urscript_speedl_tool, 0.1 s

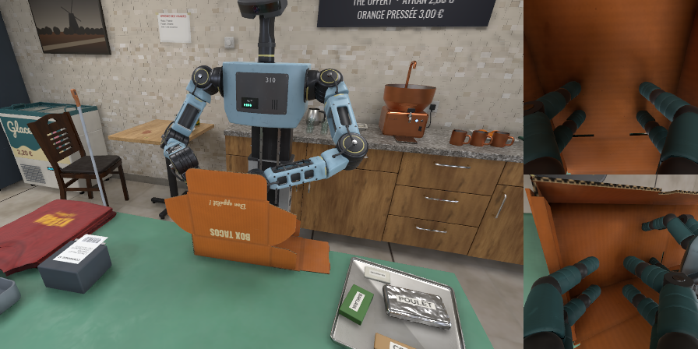R -136 496 732, 42 90 -9, 88 -43 -18, 25, tips 18 -20 131, 19 21 131, -19 21 131, -19 -20 131. L -9 567 709, 0 100 0, 24 0 97, 61, tips 19 38 131, 19 -40 131, -19 -38 131, -19 39 131. Base. Camera 1364, 1 41 91, 100 -2 0

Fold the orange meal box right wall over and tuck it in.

speedl(in_tool([-0.006, 0.041, -0.076, 0.29, -0.04, 0.77]), a=5) # right
rq_move(171) # right
set_thumb([0.000, 0.000, 0.000]) # right
set_index([0.000, 0.000, 0.000]) # right
set_middle([0.000, 0.000, 0.000]) # right
set_ring([0.000, -0.011, 0.006]) # right
speedl(in_tool([0.003, -0.006, -0.035, 0.00, 0.00, 0.00]), a=5) # left
rq_move(112) # left
set_thumb([0.000, 0.000, 0.000]) # left
set_index([0.000, 0.000, 0.000]) # left
set_middle([0.000, 0.000, 0.000]) # left
set_ring([0.000, 0.000, 0.000]) # left
set_base([0.000, 0.000, 0.00])
